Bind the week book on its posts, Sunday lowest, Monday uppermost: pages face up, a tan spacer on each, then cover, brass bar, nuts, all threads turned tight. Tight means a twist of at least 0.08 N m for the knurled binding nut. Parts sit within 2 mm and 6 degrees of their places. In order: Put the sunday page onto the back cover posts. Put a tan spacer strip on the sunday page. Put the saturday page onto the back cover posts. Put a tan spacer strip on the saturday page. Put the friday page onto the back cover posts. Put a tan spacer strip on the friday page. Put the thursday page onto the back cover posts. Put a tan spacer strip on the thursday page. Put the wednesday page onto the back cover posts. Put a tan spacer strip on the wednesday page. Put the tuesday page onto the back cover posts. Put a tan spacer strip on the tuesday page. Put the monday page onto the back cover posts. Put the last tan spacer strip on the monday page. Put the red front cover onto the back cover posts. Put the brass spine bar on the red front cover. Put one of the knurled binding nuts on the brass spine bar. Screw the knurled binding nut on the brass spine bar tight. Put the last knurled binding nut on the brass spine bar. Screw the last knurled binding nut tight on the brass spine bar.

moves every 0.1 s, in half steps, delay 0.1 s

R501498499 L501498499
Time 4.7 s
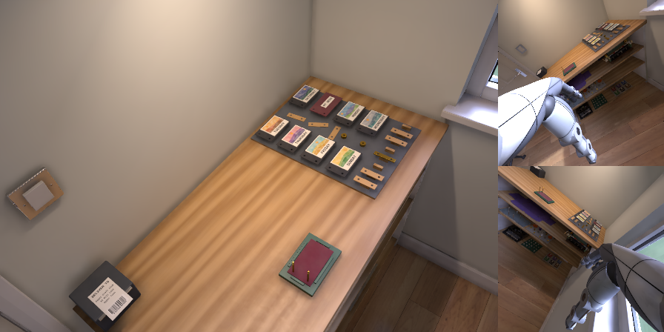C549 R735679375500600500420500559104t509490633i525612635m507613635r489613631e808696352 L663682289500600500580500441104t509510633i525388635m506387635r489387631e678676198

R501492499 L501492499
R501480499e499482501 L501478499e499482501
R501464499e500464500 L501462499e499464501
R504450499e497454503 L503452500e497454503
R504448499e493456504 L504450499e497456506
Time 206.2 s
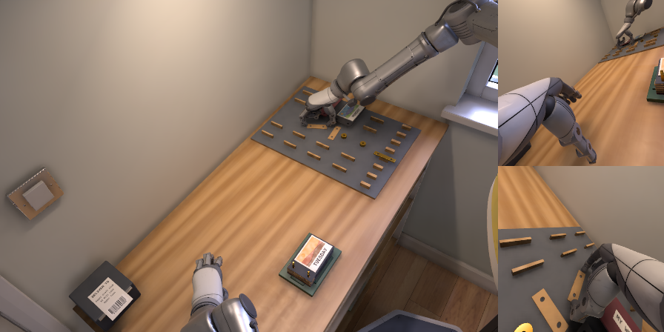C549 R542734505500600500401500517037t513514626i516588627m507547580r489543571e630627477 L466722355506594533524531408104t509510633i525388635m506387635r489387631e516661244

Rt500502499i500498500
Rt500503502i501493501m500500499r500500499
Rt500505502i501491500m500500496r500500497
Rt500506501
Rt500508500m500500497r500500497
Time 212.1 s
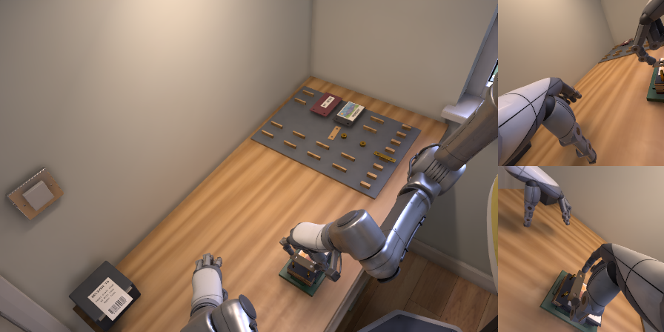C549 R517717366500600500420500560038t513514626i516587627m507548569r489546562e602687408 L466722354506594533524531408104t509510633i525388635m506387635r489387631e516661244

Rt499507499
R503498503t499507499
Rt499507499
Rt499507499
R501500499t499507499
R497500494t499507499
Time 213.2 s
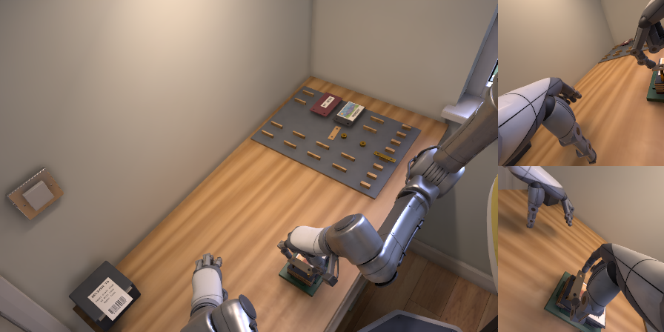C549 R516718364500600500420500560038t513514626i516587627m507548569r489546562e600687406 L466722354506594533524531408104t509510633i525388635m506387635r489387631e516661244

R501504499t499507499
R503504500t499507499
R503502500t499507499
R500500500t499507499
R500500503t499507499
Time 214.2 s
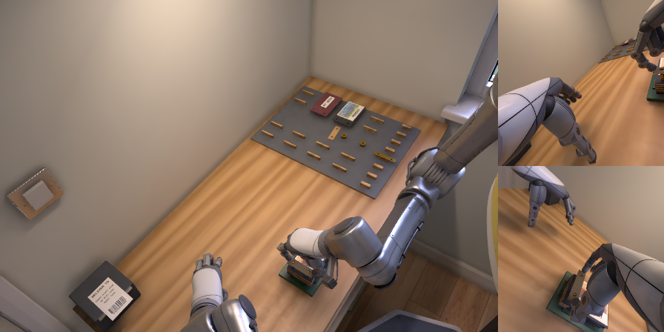C549 R515719364500600500420500560038t513514626i516587627m507548569r489546562e601687405 L466722354506594533524531408104t509510633i525388635m506387635r489387631e516661244

R501500501t499507499
Rt499507499
R503500500t499507499
Rt499507499
Rt499507499i501493499
Rt499507499
Rt499507499
R500500500t499507499
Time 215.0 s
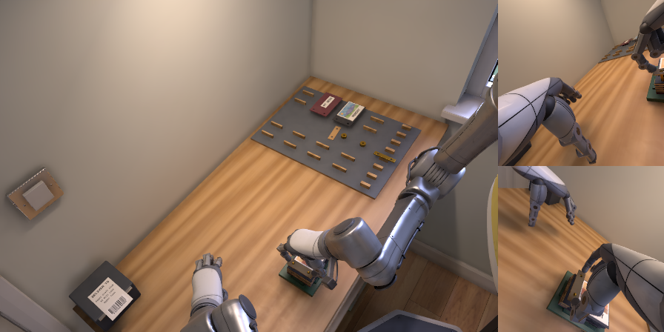C549 R515720364500600500420500560038t513514626i516587627m507548569r489546562e601687405 L466722354506594533524531408104t509510633i525388635m506387635r489387631e516661244

R501500501t499507499
R501500504t499508499
R503500503t499508499
R506500500t499507499
R504502499t499507499
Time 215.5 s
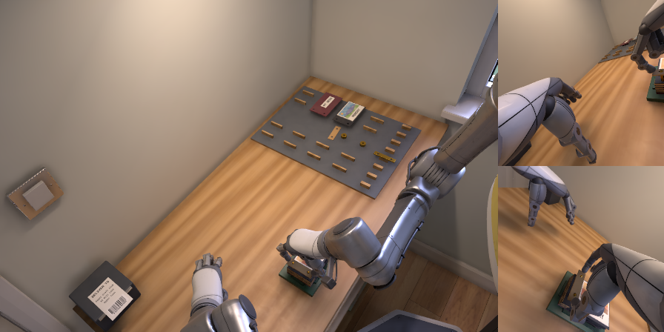C549 R515720364500600500420500560038t513514626i516587627m507548569r489546562e601687406 L466722354506594533524531408104t509510633i525388635m506387635r489387631e516661244

Rt499507499
R500502500t499507499
R501502501t499507499
R503502503t499507499
R504502502t499507499
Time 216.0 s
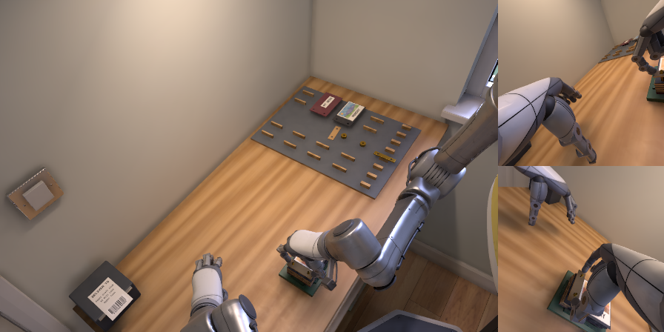C549 R515721364500600500420500560038t513514626i516587627m507548569r489546562e601688405 L466722354506594533524531408104t509510633i525388635m506387635r489387631e516661244

R503502500t499507499
R503504500t499507499
R501506501t499507499e493496504
R501510501t499507499
R501510501t499507499
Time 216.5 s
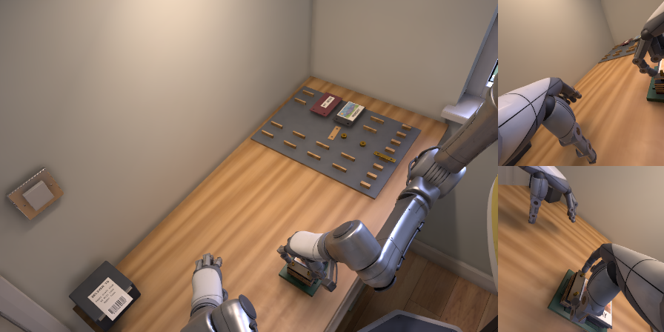C549 R515723364500600500420500560038t513514626i516587627m507548569r489546562e601687406 L466722354506594533524531408104t509510633i525388635m506387635r489387631e516661244

R503508500t499507499
Rt499507499
Rt499507499
Rt499507499
Rt499507499
Rt499506499i500494499
Rt500503500i500498500
Rt500500501i500500501
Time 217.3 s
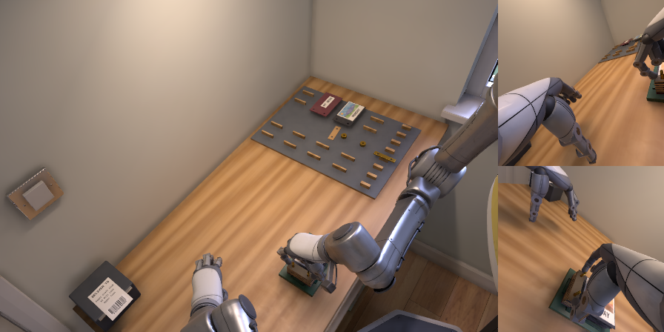C549 R515724364500600500420500560038t513514626i516587627m507548569r489546562e602687406 L466722354506594533524531408104t509510633i525388635m506387635r489387631e516661244

R501496501t500499501i500501501
R501494501i500501501
R503488500t499498502i500504503m500499503r500499503
R503484500t499495506i500506506m500499506r500499505
R503474500m500500507r500499506
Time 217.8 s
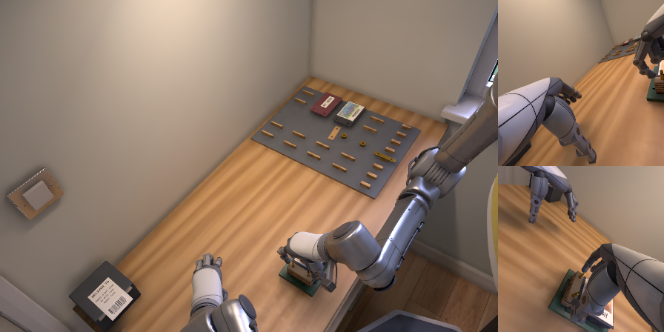C549 R515722364500600500420500560043t512511630i516592632m507547572r489545565e601687406 L466722354506594533524531408104t509510633i525388635m506387635r489387631e516661244

R501464501m500500506r500499505
R501458501m500500505r500499504
R503458500e480496499
R503470500
hold
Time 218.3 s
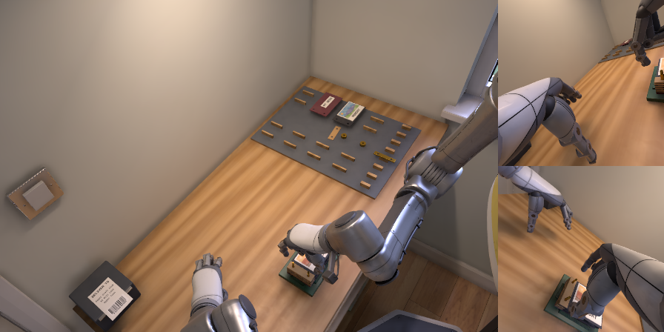C549 R515713364500600500420500560046t512508633i516594634m507547580r489543571e599687406 L466722354506594533524531408104t509510633i525388635m506387635r489387631e516661244

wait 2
Rm500500501
Rt499497500i502504501m499500509
Rt498490501i505510502m499508530
Rt498485501i506516501m499536549
Rt498486499i507513499m501562542
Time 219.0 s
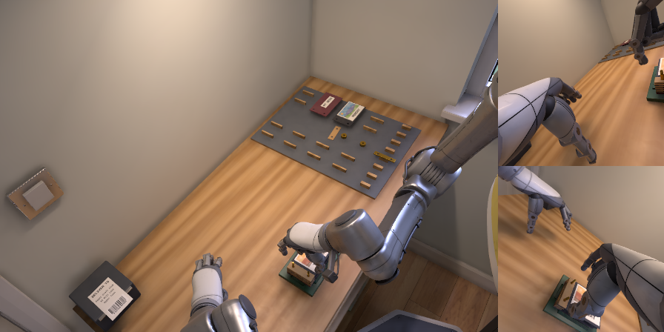C549 R515712364500600500420500560059t510501634i520602636m505550602r489543571e598687405 L466722354506594533524531408104t509510633i525388635m506387635r489387631e516661244

Ri504505500m501555522
Ri503502500m501528503
Ri501501500m500510500
hold
R504498507t501506501i500498500m500496500
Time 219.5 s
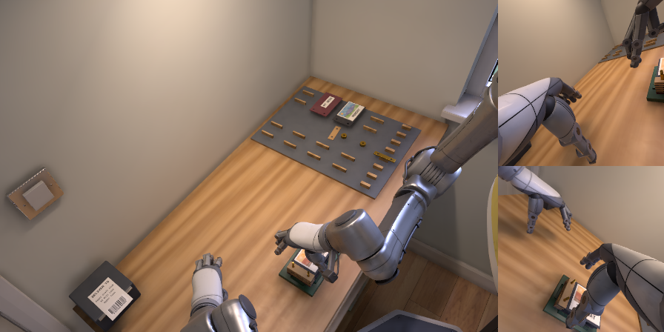C549 R515712364500600500420500560104t509490633i526612635m507611635r489543571e598687405 L466722354506594533524531408104t509510633i525388635m506387635r489387631e516661244

R505500526t501509501i500494501m500490500
R507502548t502511501i500492500m500489500
R511502572t501505500i500494499m500495500
R515502588t501504500m500495500e532486566
R516504601500502500500t501504500i500500499m500495500e536480576
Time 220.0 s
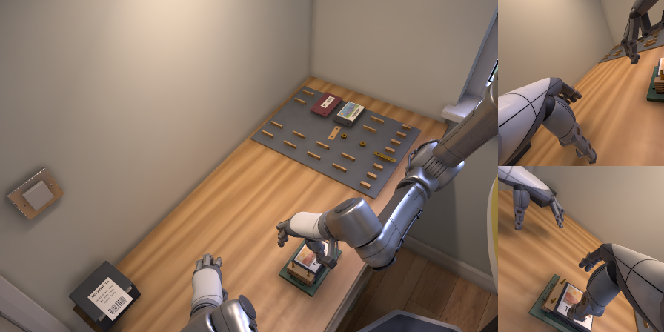C549 R517713376500600500420500560083t511501634i525601636m507601635r489543571e605685416 L466722354506594533524531408104t509510633i525388635m506387635r489387631e516661244

R515504607i500497500m500496500e542476576
R517502608t500502500i501500500m500499500e546472575
R520504608t500509500i500496500m500496499r500500499e548470571
R522504608t500501500i500499500m501500500r500500501e550466568
R525502605t500499500i500498500m500501500r500500501e553462565
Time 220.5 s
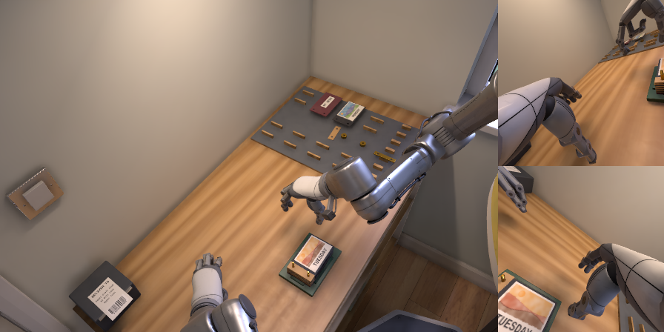C549 R522715408500600500420500561071t512509634i525597636m507595635r489543571e618677436 L466722354506594533524531408104t509510633i525388635m506387635r489387631e516661244

R528502603t499496500e555456561
R532504604e556454557
R535504604501502501500e556452554
R538504602e557448551
R541502599501500501500e557446545
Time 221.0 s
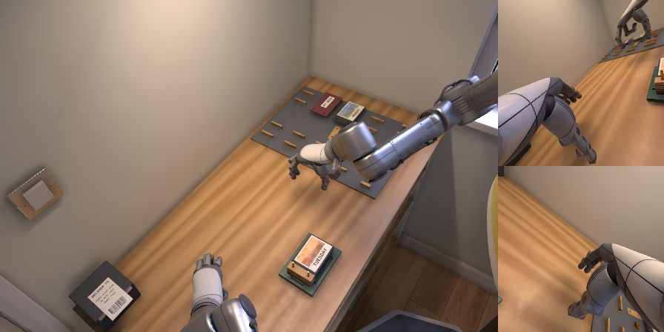C549 R529716433500600500421500561075t511506634i526597636m507597635r489543572e634664452 L466722354506594533524531408104t509510633i525388635m506387635r489387631e516661244

R545502597e557444540
R548502595e554444534
R550502596501502501500e551442531
R551504595e549442525
R554502592e546442523
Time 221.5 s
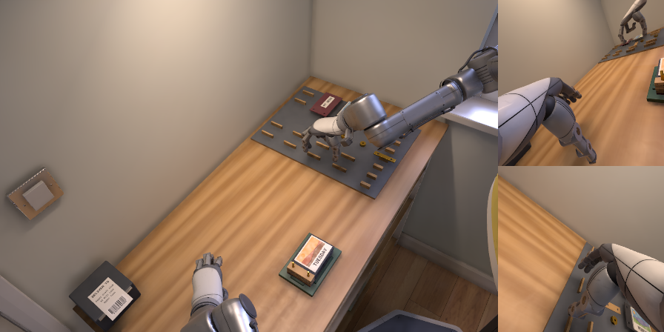C549 R541717460499600500421499561075t511506634i526597636m507597635r489543572e650648461 L466722354506594533524531408104t509510633i525388635m506387635r489387631e516661244

R555502594e542442521
R554502592e535448517
R554502592e529450514
R555502591e525452512
R554502592e519456512
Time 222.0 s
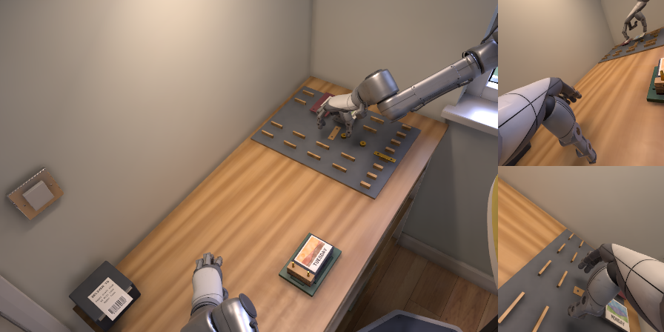C549 R557718489499600500421499561075t511506634i526597636m507597635r489543572e659633466 L466722355506594533524531408104t509510633i525388635m506387635r489387631e516661245

R554502592503502500500e514460512
R553500591
R550502582
R542504568501500501500
R533508549
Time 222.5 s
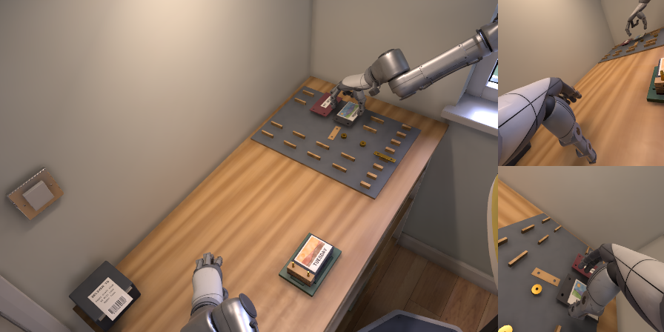C549 R570720512498600500421498562075t511506634i526597636m507597635r489543572e662624469 L466722355506594533524531408104t509510633i525388635m506387635r489387631e516661244

R519514529
R508514512
R504506502
hold
hold
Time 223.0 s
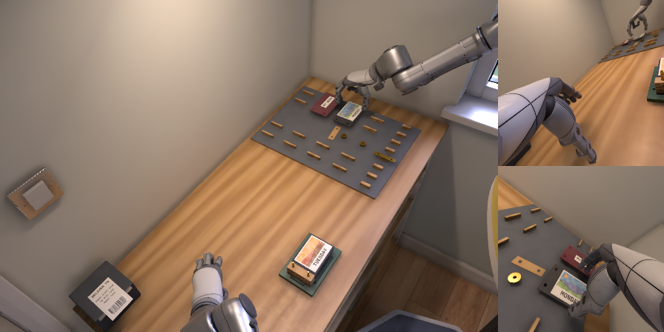C549 R573722516498600501421498562075t511506634i526597636m507597635r489543572e661625468 L466722355506594533524531408104t509510633i525388635m506387635r489387631e516661244

R500498497
hold
R500500497
R500510497
R500520497
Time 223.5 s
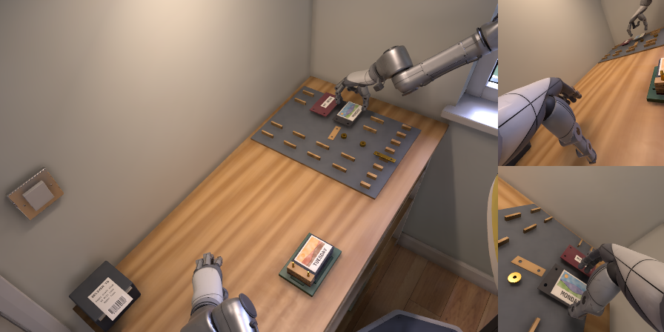C549 R573724516498600501421498562075t511506634i526597636m507597635r489543572e661626468 L466722355506594533524531408104t509510633i525388635m506387635r489387631e516661244

R500526497
R502526496
R502520496
R500512497
R501508499
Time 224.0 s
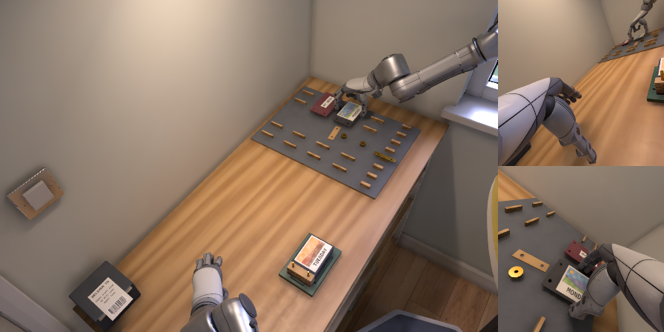C549 R573730516498600501421498562075t511506634i526597636m507597635r489543572e659632466 L466722355506594533524531408104t509510633i525388635m506387635r489387631e516661244

R501504499
hold
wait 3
R502496496
R500496494
hold
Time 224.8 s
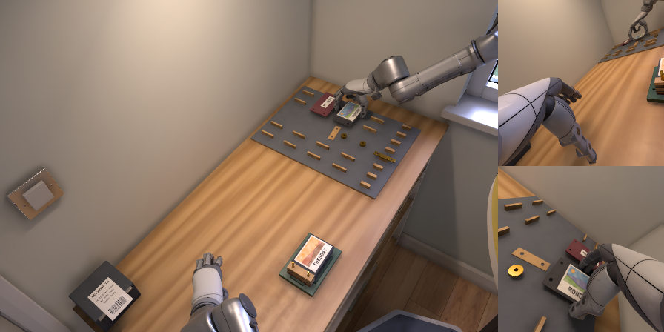C549 R573731516498600501421498562075t511506634i526597636m507597635r489543572e659633466 L466722355506594533524531408104t509510633i525388635m506387635r489387631e516661244

hold
Rm500499500
Rt501504500i500497500m500495500
Ri500496500
Rt501504500m500495500
Rt501504500i500496500m500495500
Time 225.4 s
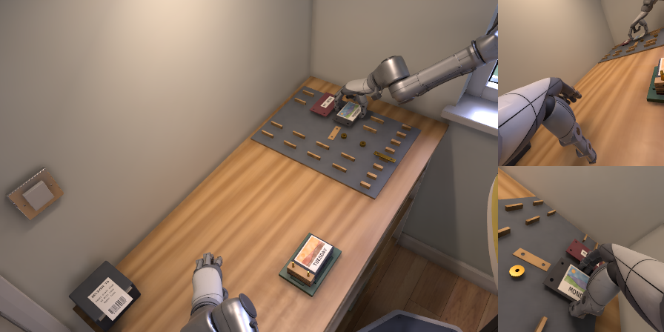C549 R573731516498600501421498562068t512508634i526593636m506592635r489543572e659633466 L466722355506594533524531408104t509510633i525388635m506387635r489387631e516661244

Rt500499500i500496500m501500500
Ri500496500m500501500
Rt500505500i500501500m500498500r500500499
Rt501509500i499500500m500496500r500500497
Rt501509500
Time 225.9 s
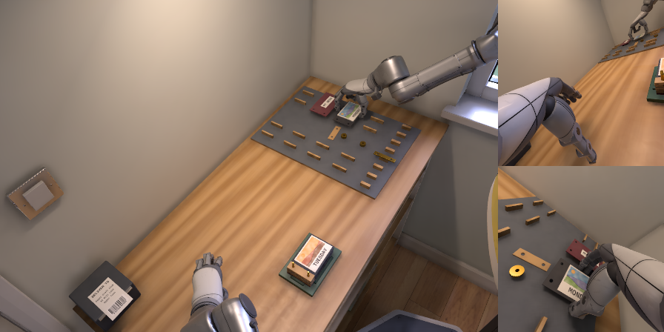C549 R573731516498600501421498562067t512509634i526593636m507592635r489543570e659633466 L466722355506594533524531408104t509510633i525388635m506387635r489387631e516661244

Rt500507500i500497500r500500497
Rt500506500m500495499r500500497
Rt500506500r500500497
Rt500506500r500500497
R503490497
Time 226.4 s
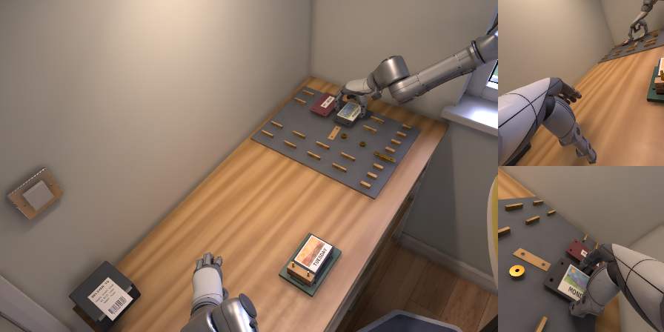C549 R573731516498600501421498562066t512509634i526592636m507592635r489543566e659633466 L466722355506594533524531408104t509510633i525388635m506387635r489387631e516661244

R502482496t500507500m500496500r500501498
R502470496
R500460494
R489450480t500506500r500501499
R478446463
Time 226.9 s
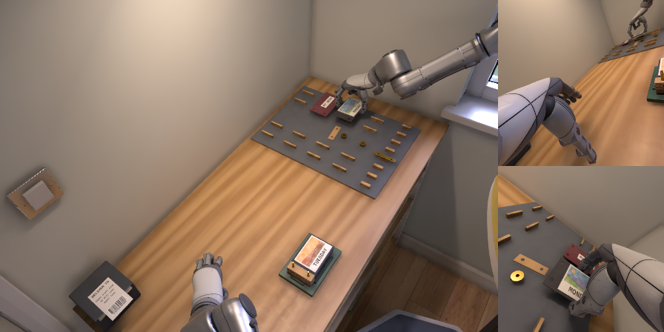C549 R572723514498600501421498562066t512509634i526592636m507592636r489545563e662626468 L467722355506594533524531408104t509510633i525388635m506387635r489387631e516661244

R466458438e500484506
R454476419e493506501
R446488408500498500500e487530495
R445492404e482542492
R445492404
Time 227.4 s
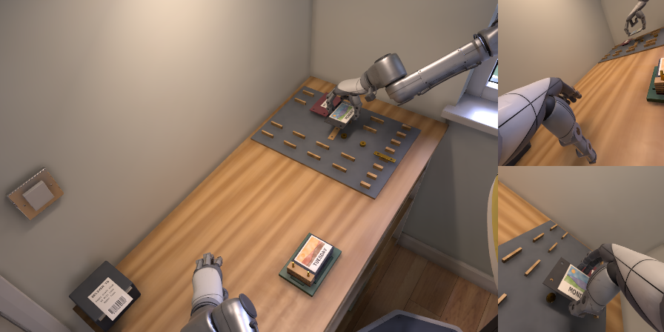C549 R559716493498600502421498561066t512509634i526592636m507592636r489545563e660630467 L466722355506594533524531408104t509510633i525388635m506387635r489387631e516661244

R445494404
R445494404
R445494404
R445492404e451554486
R445492404e444554484
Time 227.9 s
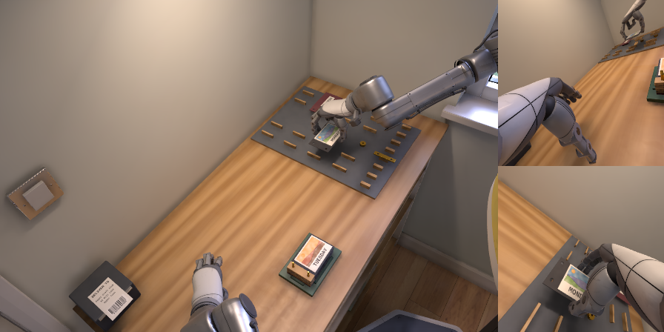C549 R544715468498600502421498561066t512509634i526592636m507592636r489545563e651645463 L466722355506594533524531408104t509510633i525388635m506387635r489387631e516661244

R448494404e441558479
R449494402
R450492401499498501500
R455494400
R463494397499498499500e435554460
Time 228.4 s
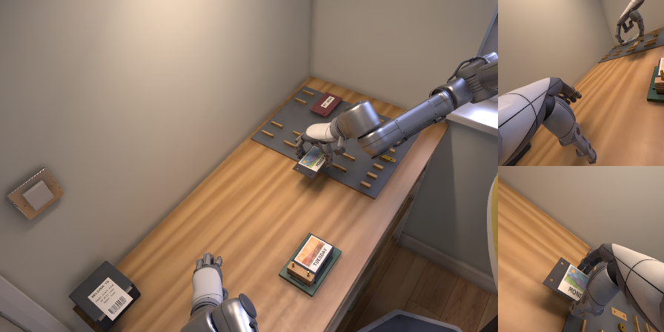C549 R530714441498600501421498561066t512509634i526592636m507592636r489545563e636662454 L466722354506594533524531408104t509510633i525388635m506387635r489387631e516661244

R469492394e436550459
R476494393e441550452
R482494391e446548443
R493494391e454544439
R502494391e462542437
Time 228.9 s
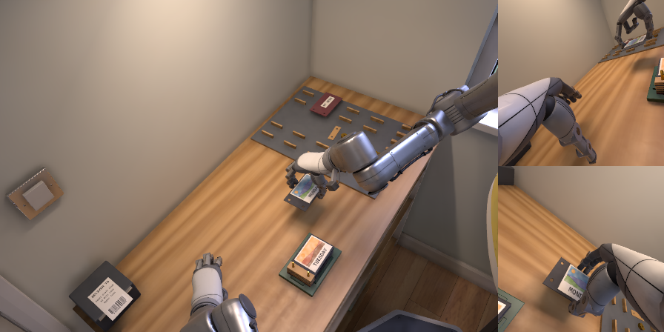C549 R524712409498600501420498560066t512509634i526592636m507592636r489545563e621675440 L466722354506594533524531408104t509510633i525388635m506387635r489387631e516661244

R512496390e468540434
R517496393500498500500e474536434
R517496401e476530437
R514500413e478524441
R508510432e482518451
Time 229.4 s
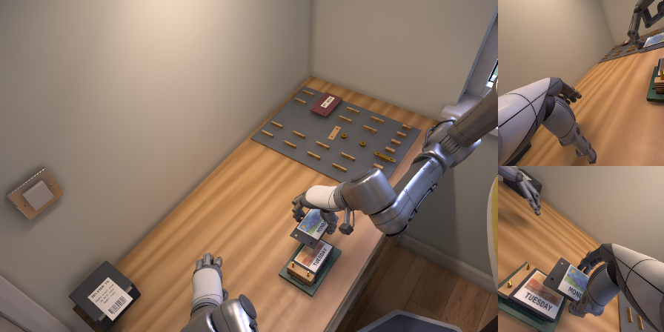C549 R527712385498600501420498560066t512509634i526592636m507592636r489545563e615684423 L466722354506594533524531408104t509510633i525388635m506387635r489387631e516661244

R500518453e487512466
R497520473e489506480
R498516486
R499512493
R499508496
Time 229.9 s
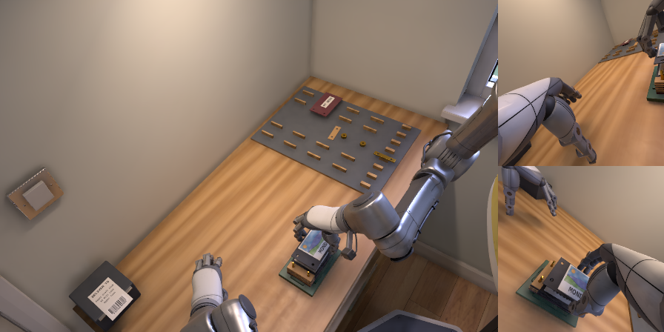C549 R526717377498600501420498560066t512509634i526592636m507592636r489545563e613686417 L466722354506594533524531408104t509510633i525388635m506387635r489387631e516661244

hold
hold
R503500500
hold
hold
R501498501
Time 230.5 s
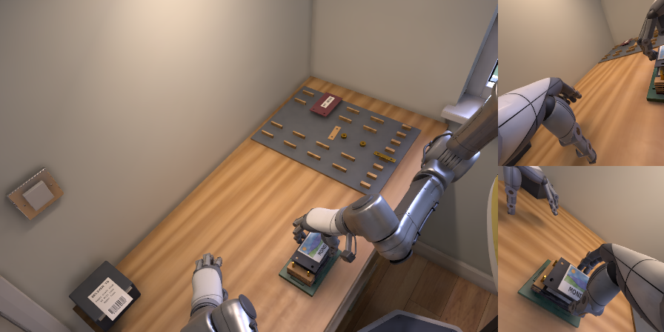C549 R526717377499600501420498560066t512509634i526592636m507592636r489545563e613686417 L466722354506594533524531408104t509510633i525388635m506387635r489387631e516661244

hold
R501500504
hold
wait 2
R499498496
R496498493
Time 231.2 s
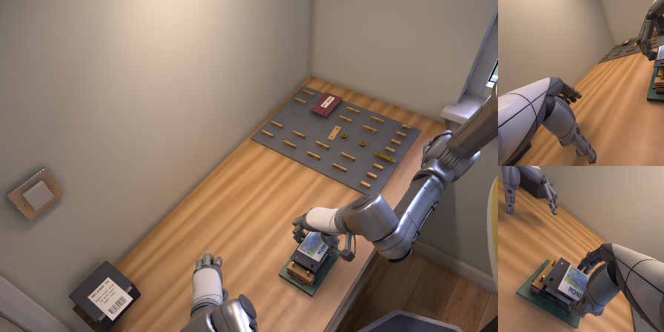C549 R525718377498600501420498560066t512509634i526592636m507592636r489545563e613686417 L466722354506594533524531408104t509510633i525388635m506387635r489387631e516661244

R495500489
R495500489
R495502491501502501500
R497504494
R500504497500500500500
